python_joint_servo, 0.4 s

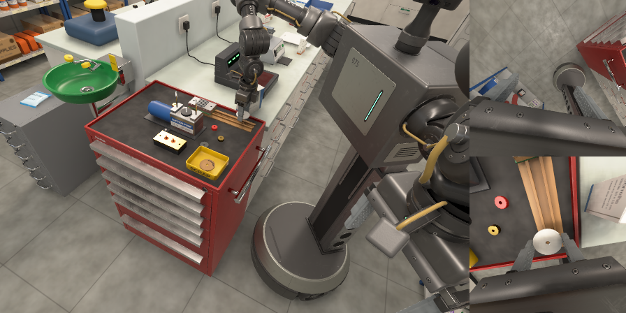R joints 110 35 -120 135 -66 -1 42, 391 -243 950, 0 0 -100, -60 -80 0, 53. L joints -13 141 19 99 -78 48 119, 420 478 1256, 0 0 -100, 0 -100 0, 110. Torso joints 753. Camera 664 564 1576, -22 -66 -72, -97 21 10
right.servo_j([1.916, 0.613, -2.103, 2.350, -1.143, -0.023, 0.727])
right.gripper.move(0.053)
left.servo_j([-0.229, 2.460, 0.333, 1.730, -1.370, 0.841, 2.083])
left.gripper.move(0.110)
torso.move(0.753)

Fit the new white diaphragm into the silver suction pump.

right.servo_j([2.019, 0.604, -2.081, 2.168, -1.168, 0.168, 0.574])
right.gripper.move(0.049)
left.servo_j([-0.230, 2.458, 0.333, 1.732, -1.367, 0.837, 2.087])
torso.move(0.754)
